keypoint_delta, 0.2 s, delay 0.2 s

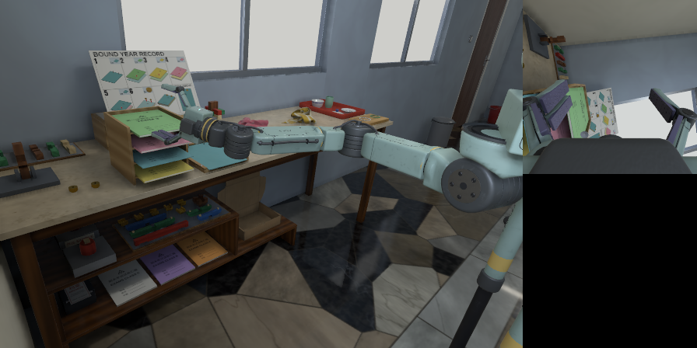R -263 228 867, -90 -18 39, 21 -98 2, 120. Base. Camera 521, 3 42 91, 100 -6 0

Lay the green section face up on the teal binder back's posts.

R514539506546530559515525556 B500500500
